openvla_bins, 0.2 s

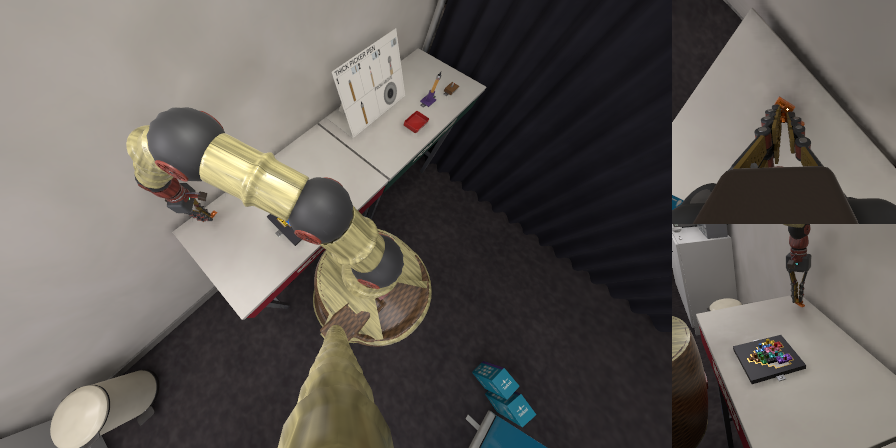R -526 -33 903, 0 37 93, -4 -93 37, 9. Camera 891, 1 -37 -93

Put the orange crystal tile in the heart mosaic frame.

139 124 121 128 126 120 0
